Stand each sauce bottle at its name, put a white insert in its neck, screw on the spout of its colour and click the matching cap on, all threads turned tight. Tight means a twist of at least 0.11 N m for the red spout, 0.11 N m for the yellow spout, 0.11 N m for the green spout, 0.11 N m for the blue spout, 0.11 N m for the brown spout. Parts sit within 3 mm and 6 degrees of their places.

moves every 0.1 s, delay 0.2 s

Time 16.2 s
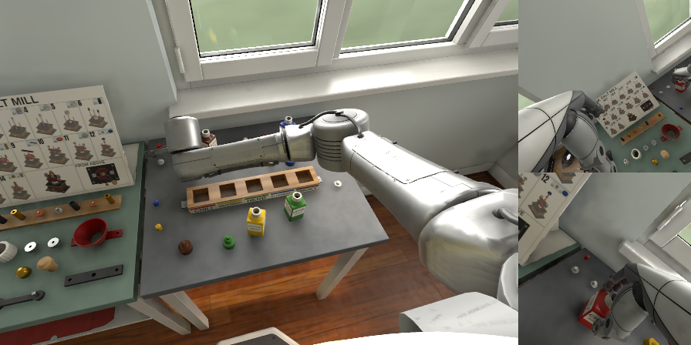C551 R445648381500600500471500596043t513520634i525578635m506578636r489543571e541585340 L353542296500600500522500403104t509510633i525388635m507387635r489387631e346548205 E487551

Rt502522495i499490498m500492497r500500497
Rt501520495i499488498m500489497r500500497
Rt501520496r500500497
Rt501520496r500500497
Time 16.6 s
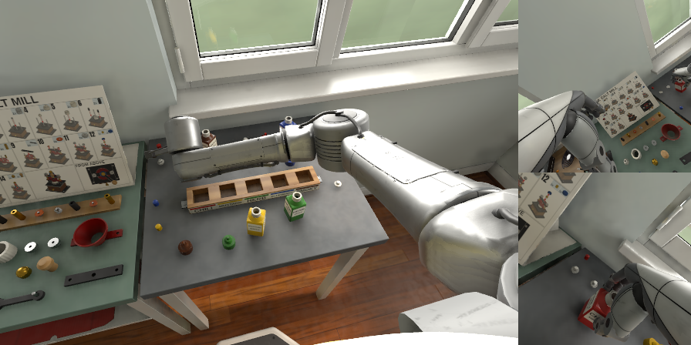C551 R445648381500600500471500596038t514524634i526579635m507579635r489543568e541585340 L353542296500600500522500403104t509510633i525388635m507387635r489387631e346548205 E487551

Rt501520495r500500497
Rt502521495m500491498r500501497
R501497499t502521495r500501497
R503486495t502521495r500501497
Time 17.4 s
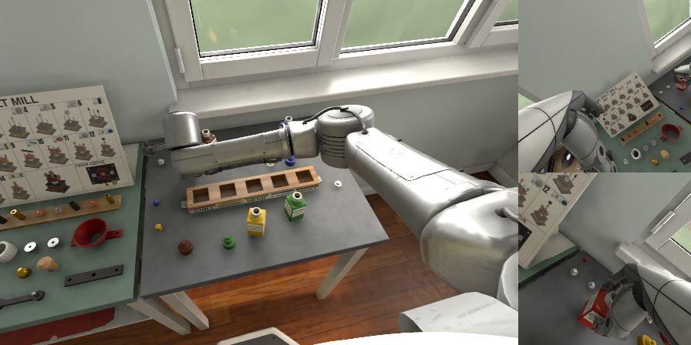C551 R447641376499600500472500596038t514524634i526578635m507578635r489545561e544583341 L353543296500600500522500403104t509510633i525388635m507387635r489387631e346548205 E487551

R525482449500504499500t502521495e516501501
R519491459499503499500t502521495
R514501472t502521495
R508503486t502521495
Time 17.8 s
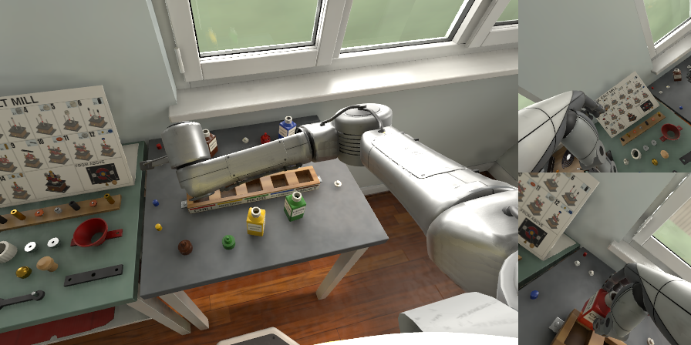C551 R456634358499600501477499597038t514524634i526578635m507578635r489547560e552584342 L353542296500600500522500403104t509510633i525388635m507387635r489387631e346548205 E487551

R504502494t502521495
Rt502521495
Rt502521495
Rt502521495
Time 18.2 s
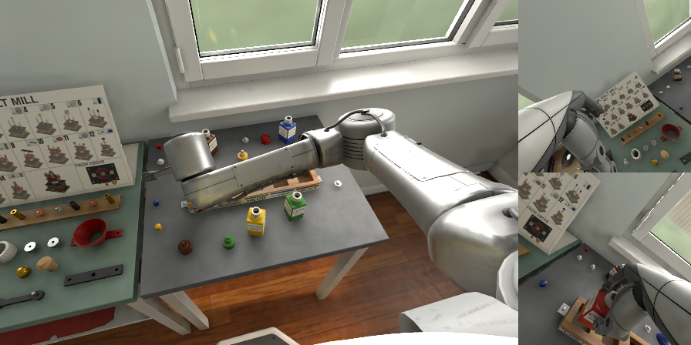C551 R458635354500600500478500597038t514524634i526578635m507578635r489547560e553585341 L353542297500600500522500403104t509510633i525388635m507387635r489387631e346548205 E487551

Rt502521495
Rt502521495
R501499499t502521495
Rt502521495
Rt502521495
Rt502521495
Rt502521495
R501502500500501500500t502521495
R500509500500502500500t502521495
R500513500t502521495
R501513500500501501500t502521495
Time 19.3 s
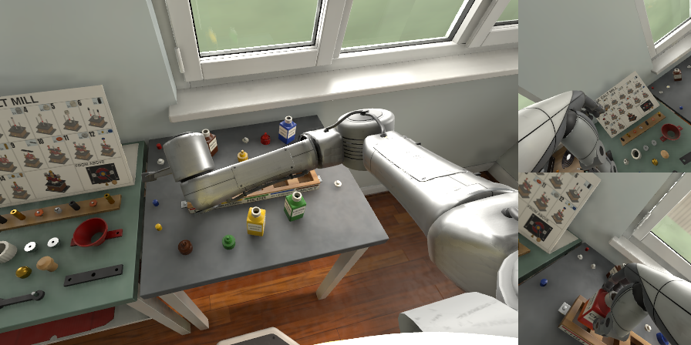C551 R458636354500600500478500598038t514524634i526578635m507578635r489547560e552587340 L353542297500600500522500403104t509510633i525388635m507387635r489387631e346548205 E487551

R501512500t502521495
R501514499t502521495
R501514499t502521495e498505497
R501511500t502521495e498503498
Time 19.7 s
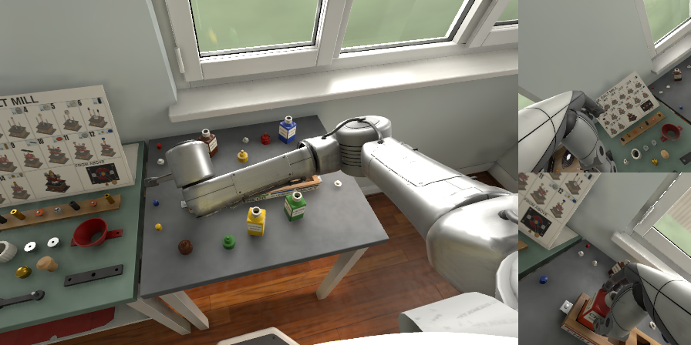C551 R457642354500600500480500598038t514524634i526578635m507578635r489547560e552590339 L353542297500600500522500403104t509510633i525388635m507387635r489387631e346548205 E487551

R501506499t502521495e498502499
R501503499t502521495
Rt502521495
Rt502521495
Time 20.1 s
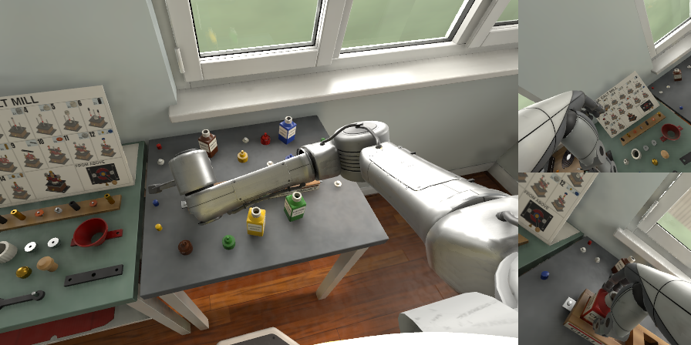C551 R457646354500600500480500598038t514524634i526578635m506578635r489547560e552591338 L353542297500600500522500403104t509510633i525388635m507387635r489387631e346548205 E487551

Rt502521495
Rt501511498i499495499m500495499
R501500499t500501500i500500501m500500501
Rt500499500i500501500m500501500
R502499499
R502491499
R501477499
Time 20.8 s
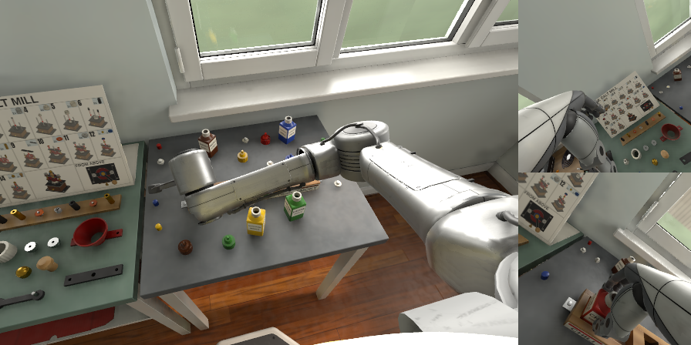C551 R457646354500600500480500598042t514522634i526579636m507580635r489547560e552591338 L353542297500600500522500403104t509510633i525388635m507387635r489387631e346548205 E487551

R501461499t500497500i500504500m500503500e498480509
R503450499500499500500t499493500i500508500m500508500r500498504e500473512
R513452498500491500500t499493500i500508500m500508500r500499506
R529466495500480499500i500504500m500504500r500499506
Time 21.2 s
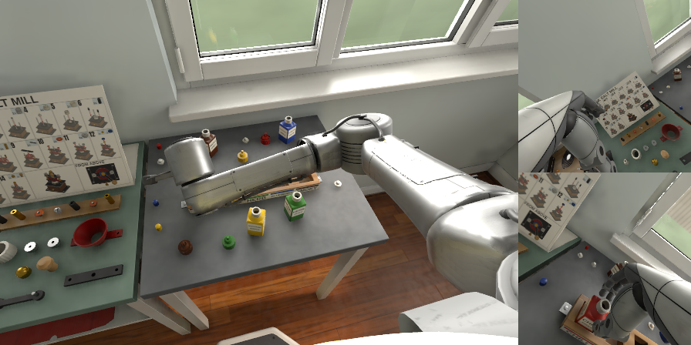C551 R458633354499600500479500598048t513519634i526583636m507583635r489546561e553584341 L353542297500600500522500403104t509510633i525388635m507387635r489387631e346548205 E487551

R542479494500471499500t500499500r500499506
R547485493500467500500r500498505
R547487492499466501500e572472492
R546487492499467500500e569466488
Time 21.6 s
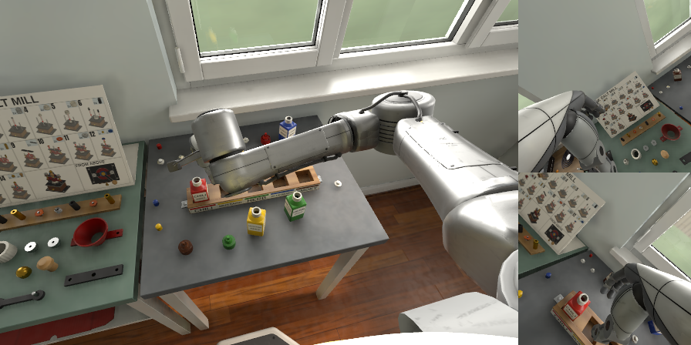C551 R471622352500600501447500585057t513515634i526587636m507587635r489544569e574575343 L353542297500600500522500403104t509510633i525388635m507387635r489387631e346548205 E487551

R546487492499467500500r500500501e566463483
R546487492500467500500e559458480
R547488492499466500500
R547488493499466500500
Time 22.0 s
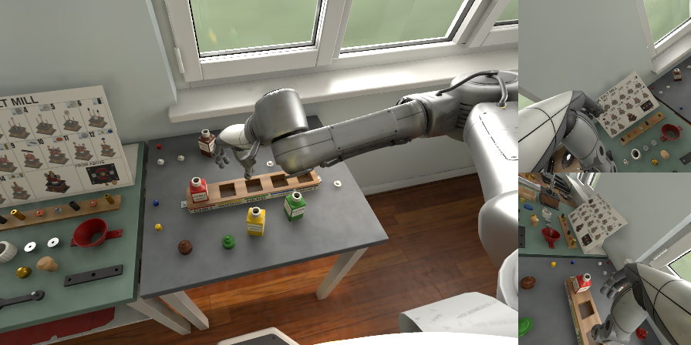C551 R489617349500600501414500551056t513515634i526587636m507587635r489543571e601560337 L352542297500600500522500403104t509510633i525388635m507387635r489387631e346549205 E487551

R547487493499467500500
R547487493499467500500
R546487493499467500500
R546487494499467500500
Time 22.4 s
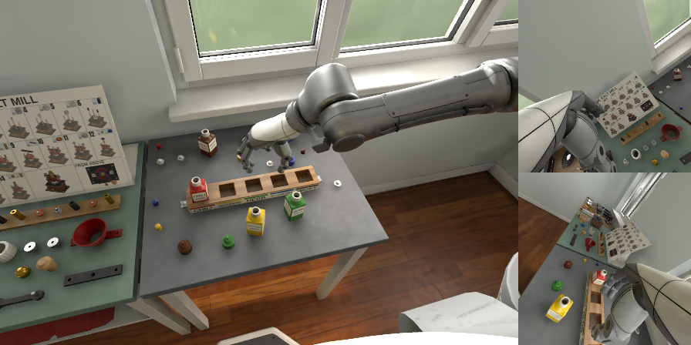C551 R508612346501600501400500507056t513515634i526587636m507587635r489543571e616539327 L352542297500600500522500403104t509510633i525388635m507387635r489387631e346548205 E487551

R539497494499472500500
R527516494498480500500
R516534496498489499500
R507543499499495499500
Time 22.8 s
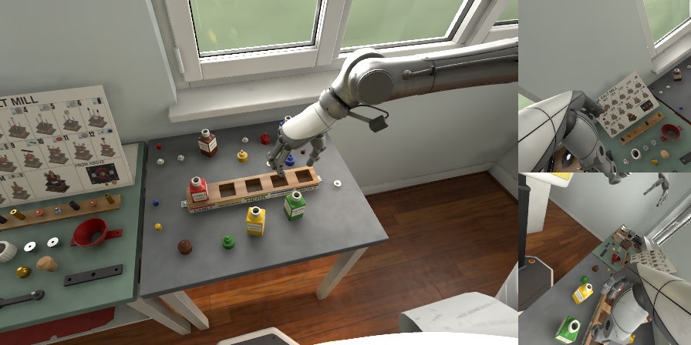C551 R523612344499600501405499469056t513515634i526587636m507587635r489543571e622533321 L352542297500600500522500403104t509510633i525388635m507387635r489387631e346548205 E487551

R502543500
R501539499
R501527499
R501513499
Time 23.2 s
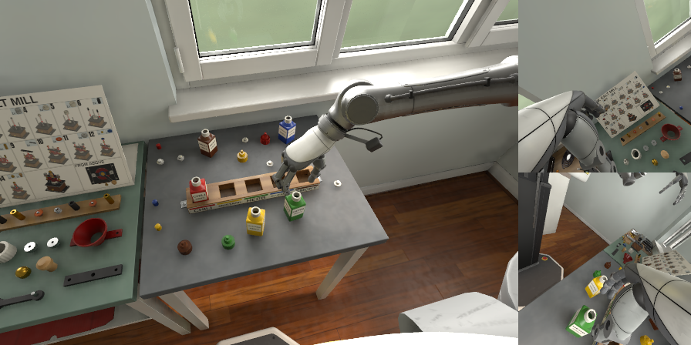C551 R524629343500600499407500464056t513515634i526587636m507587635r489543571e620543324 L352542297500600500522500403104t509510633i525388635m507387635r489387631e346548205 E487551

Re499499501
R501499499
hold
hold
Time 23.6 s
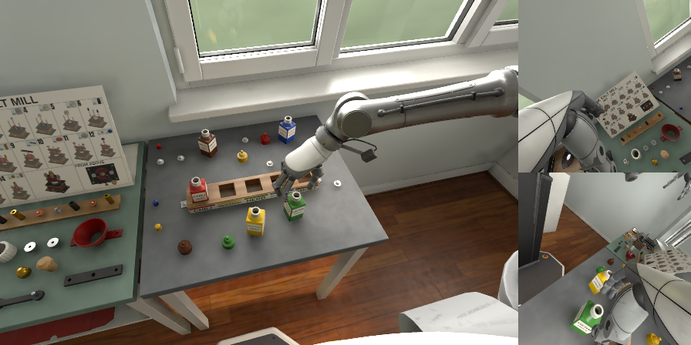C551 R525633344500600500407500465056t513515634i526587636m507587635r489543571e619544324 L352543297500600500522500403104t509510633i525388635m507387635r489387631e346549205 E487551

R500509499
R499519499
R499526498
R500526499
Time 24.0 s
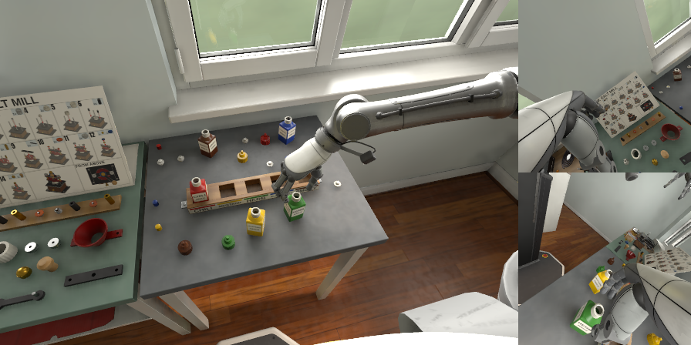C551 R524637343500600500407500465056t513515634i526587636m507587635r489543571e618547325 L352543297500600500522500403104t509510633i525388635m507387635r489387631e346549205 E487551

R501523499
R501519499t500502500i500498500m500498500
R501512499i500499500m500499500
R501507499t501509499i499496499m500496499r500500499e496503503
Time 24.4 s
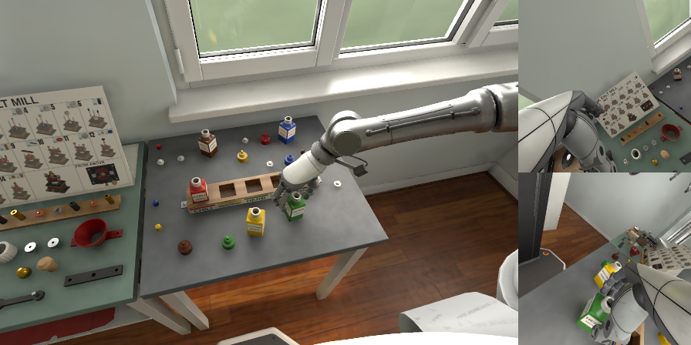C551 R524646343500600500407500464056t513515634i526587636m507587635r489543571e617553326 L352543297500600500522500403104t509510633i525388635m507387635r489387631e346549205 E487551

Rt500502500i500498500m500498500r499500500
Rt500507499i500496500m500496499r500500499
Rt500498500i500500501m500500501r500500501
Rt500500501i500499500m500499500
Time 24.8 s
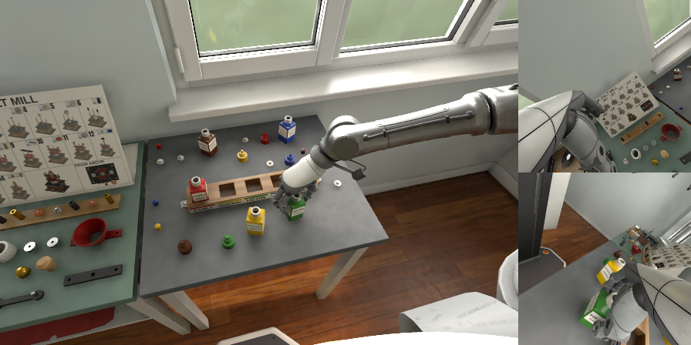C551 R524648343500600500407500465047t514520634i526584635m507583635r489543571e616553327 L352542297500600500522500403104t509510633i525388635m507387635r489387631e346548205 E487551

Rt500498501i500496500m500496501
Rt500499500i500494500m500495500
Ri500495500m500495500
Ri500494500m500494500 L501499499
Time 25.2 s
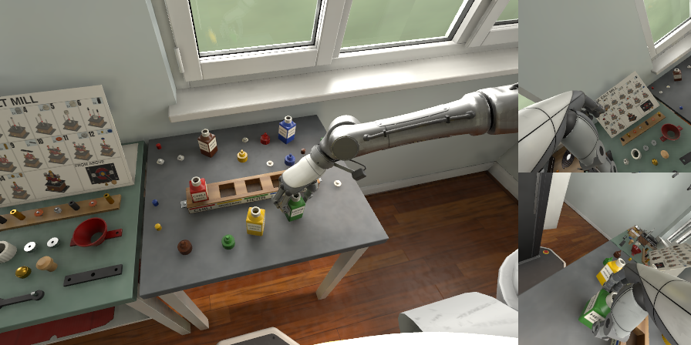C551 R524648343500600500407500464044t513519634i526580636m507580636r489543572e616553327 L352542297500600500522500403104t509510633i525388635m507387635r489387631e346548205 E487551

R501500499i500494500m500495500
Rt500501500i500499500m500499500
Rt501511499i500498499m500498499r500500498
Rt502520497i499495498m500495498r500500497
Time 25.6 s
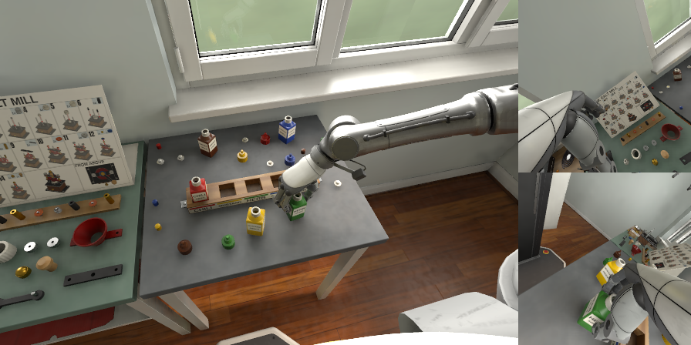C551 R524648343500600500407500465042t513517634i526575636m507575636r489543572e616553327 L352542297500600500522500403104t509510633i525388635m507387635r489387631e346548205 E487551

Rt502524495i499490497m500491496r500500497
Rt502521495m500490496r500500497
Rt502522495i499487497m500488496r500500497
Rt501521496r500500497
Rt501521496r500500497
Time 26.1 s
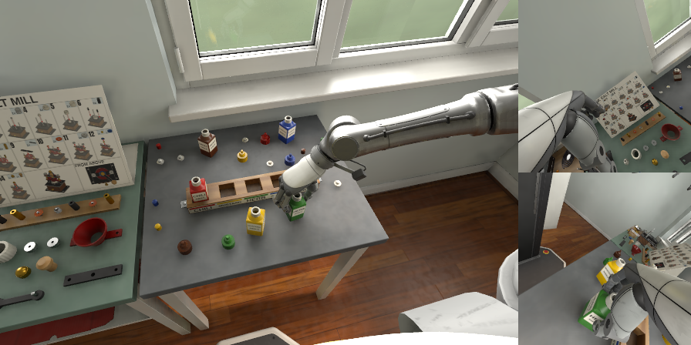C551 R524648343500600500407500465038t514522634i526576635m507576635r489544568e616553327 L352542297500600500522500403104t509510633i525388635m507387635r489387631e346548205 E487551

Rt502522495i498489498m499489497r500501497
R500497500t502523495r500501497
R499487501t502523495r500501497
R495475503t502522495
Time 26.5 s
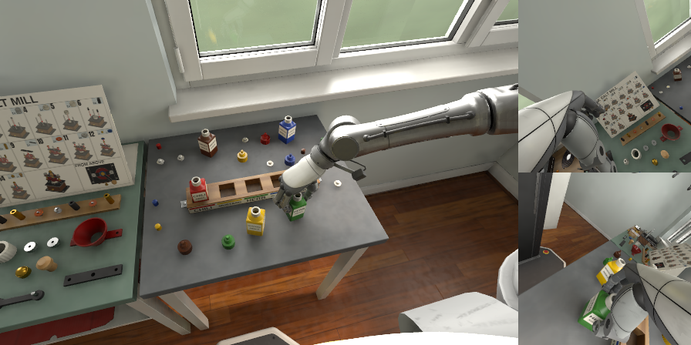C551 R524648343500600500407500464038t514521634i526575635m507575635r489544564e616553327 L352542297500600500522500403104t509510633i525388635m507387635r489387631e346548205 E487551

R484470511500502500500t502522495r500501498
R471472519500504500500t502522495
R461479526500506500500t502522495r500502499
R458486529500506500500t502522495e467500523
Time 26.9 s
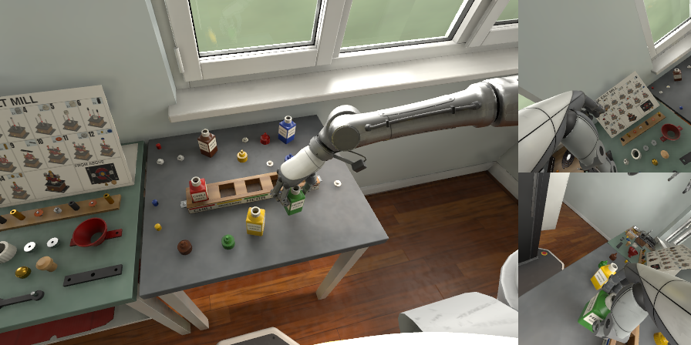C551 R519639347500600500406500466038t514521634i526575636m507575635r489545561e613549329 L352542297500600500522500403104t509510633i525388635m507387635r489387631e345548205 E487551

R458490529500506501500t502522495e463501523
R461491527501506501500t502522495
R469498520501505501500t501522495
R480505513501503500500t501522495
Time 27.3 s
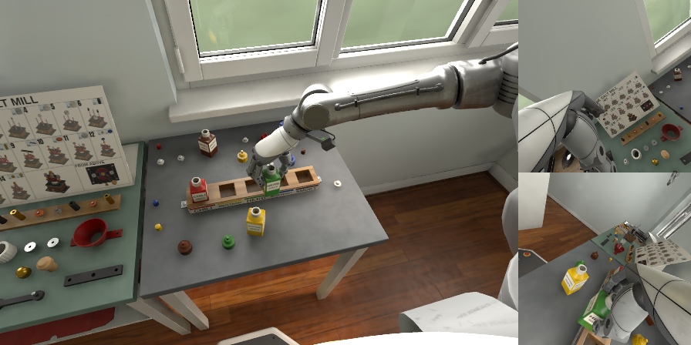C551 R503634358500600499403500474038t514521634i526575636m507575635r489547560e600550338 L352543297500600500522500403104t509510633i525388635m507387635r489387631e346549205 E487551

R492505506t501522495
R499502502501501501500t501522495
R501499499t501522495
Rt501522495
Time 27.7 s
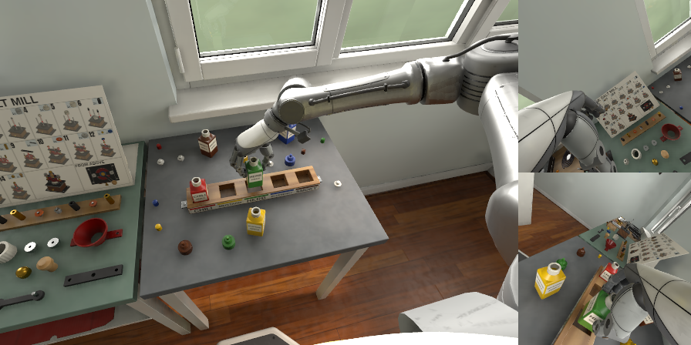C551 R495635363500600499403500478038t514521634i526575636m507575635r489547560e595552340 L352542296500600500522500403104t509510633i525388635m507387635r489387631e346549205 E487551

R501500499t501522495
R501506499500501500500t501522495
R501512499500502500500t501522495
R501514499500502500500t501522495
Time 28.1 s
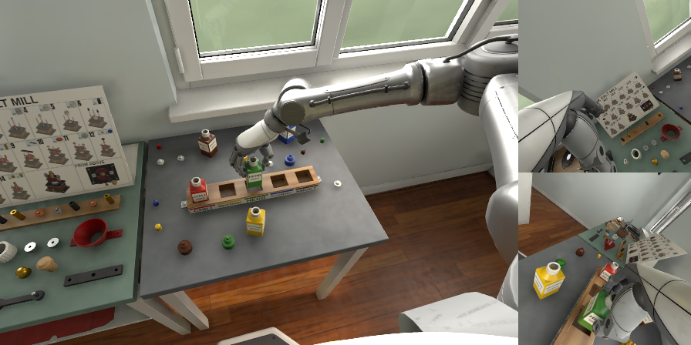C551 R495636363499600500402499478038t514521634i526575636m507575635r489547560e594552340 L352542296500600500522500403104t509510633i525388635m507387635r489387631e346549205 E487551

R501513499t501522495
R501513499t501522495
R502514499t501522495
R502513499t501522495
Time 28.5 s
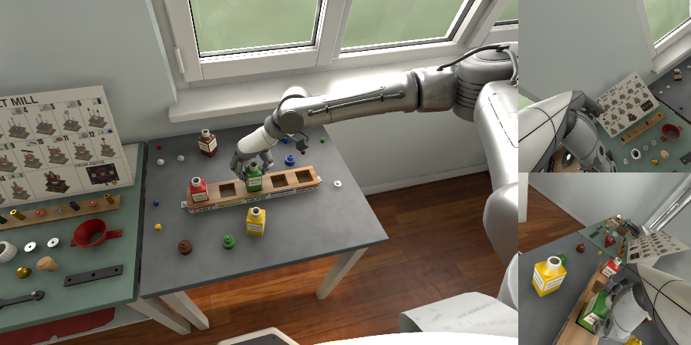C551 R495641363500600500402500480038t514521634i526575636m507575635r489547560e594556340 L352542296500600500522500403104t509510633i525388635m507387635r489387631e346549205 E487551

R501510499t501522495
Rt501522495
R501501499t501522495
Rt501522495
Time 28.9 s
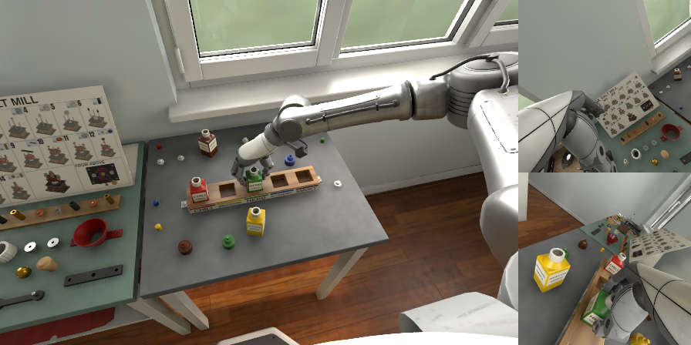C551 R495646363500600500402500480038t514521634i526575636m507575635r489547560e593559340 L352542296500600500522500403104t509510633i525388635m507387635r489387631e346549205 E487551

Rt501522495
Rt501517497i499492498m500492498
Rt500506499i500497499m500497499
R501500499t500499500i500501500m500501500
R501499499
R501498499i500501500m500501500e497495502
Rt500499500i500501500m500501500e493485505
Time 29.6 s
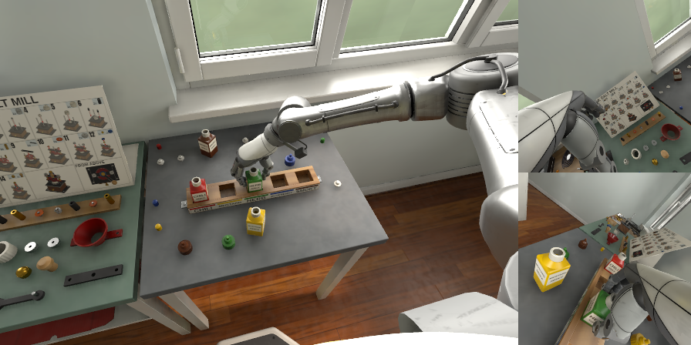C551 R495646363500600500402500480042t513519634i526577636m507577636r489547560e593559340 L352542297500600500522500403104t509510633i525388635m507387635r489387631e346549205 E487551

Rt500498500i500503500m500503500e489477507
Rt499494500i500508500m500509500r500499503e485474508
R501498499t500499500i500503500m500503500r500498506e485474507
R502487493500503500500t500498500i500504500m500503500r500497507e495477503
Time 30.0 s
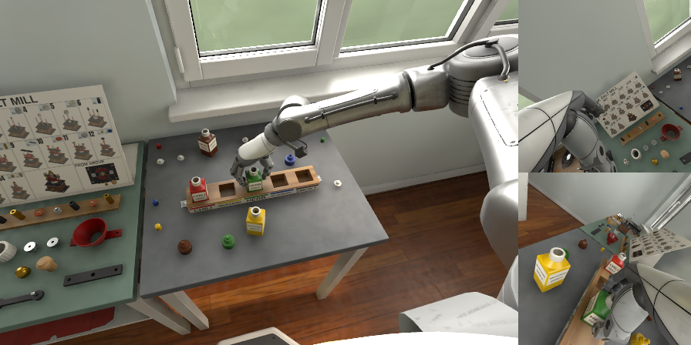C551 R495646363499600500402499480048t513517634i526580636m507581636r489547561e590551343 L352542296500600500522500403104t509510633i525388635m507387635r489387631e346548205 E487551

R502471485500505500500t500498500i500504500m500503500r500498507e507472497
R503458477500508500500t500498500e514466493
R503449473500509500500t500500499r500500503e520466489
R503447471500509500500t500501500e524472486
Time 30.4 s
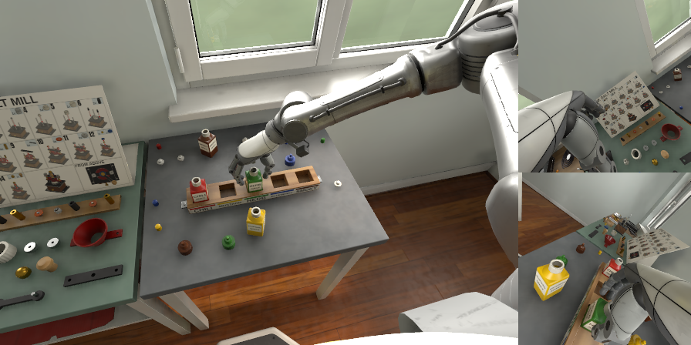C551 R496636358500600500401500487056t513514634i526586636m507586636r489544570e591538342 L352542296500600500522500403104t509510633i525388635m507387635r489387631e346548205 E487551

R503447471500510500500r500500501
R503447472499510500500
R503446472499510500500
R503447472499509500500
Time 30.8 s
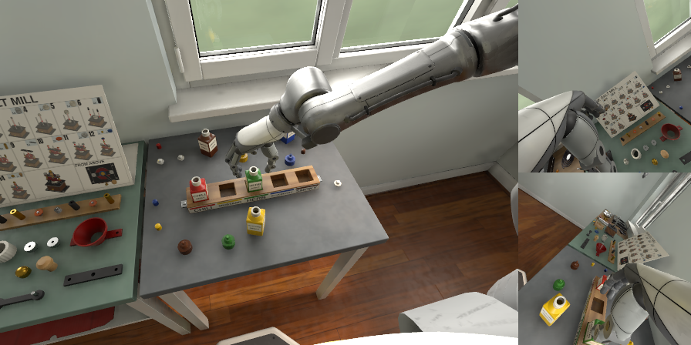C551 R496614347500600501400500501056t513515634i526587636m507587636r489544571e601528335 L352542297500600500522500403104t509510633i525388635m507387635r489387631e346548205 E487551

R503449472500509500500e510468485
R500465476500508500500e494449487
R500484481500507501500e477433487
R501497485499506500500e467434488
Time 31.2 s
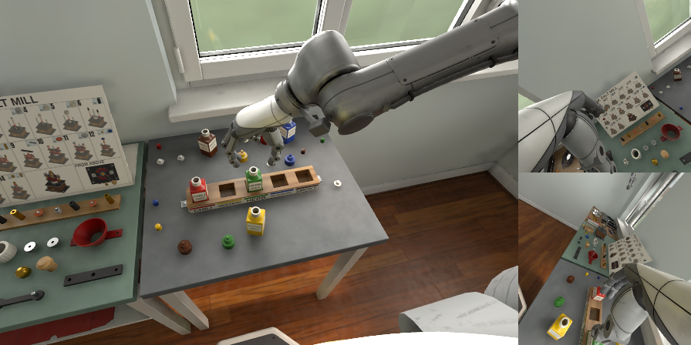C551 R497595337500600501401499513056t513515634i526587636m507587636r489544571e605515329 L352542297500600500522500403104t509510633i525388635m507387635r489387631e345549205 E487551

R504513487e475467498
R505533492e488513514
R504546498e498544523
R503549501
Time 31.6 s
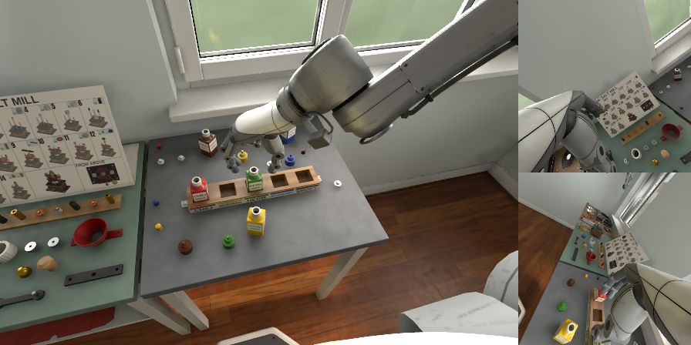C551 R498600332500600501402500519056t513515634i526587636m507587636r489544571e597502329 L352542297500600500522500403104t509510633i525388635m507387635r489387631e346548206 E487551

R501549500
R500548499
R500544498500501500500
R501540498
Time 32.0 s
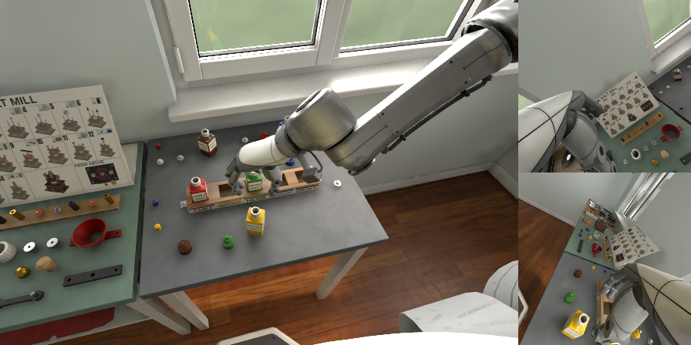C551 R497620332500600500402500519056t513515634i526587636m507587636r489544571e597523337 L352542297500600500522500403104t509510633i525388635m507387635r489387631e346548205 E487551

R502529499
R502513500
hold
hold
